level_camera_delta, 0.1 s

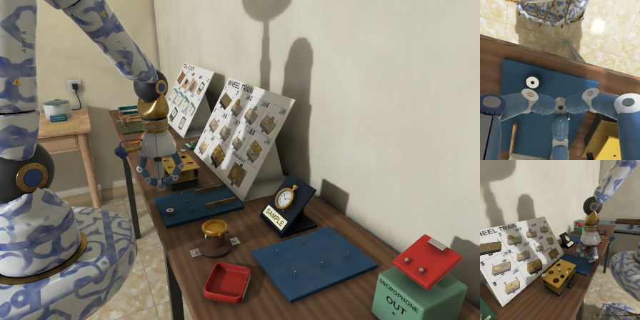R -199 375 731, 0 100 0, -19 0 98, 13, tips 0 -14 133, 13 7 133, -12 7 133. Base. Camera 1303, 0 38 92, 100 1 0

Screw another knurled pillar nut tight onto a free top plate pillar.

R503486507499470501487t500504497i495498497m504497497 B500500500
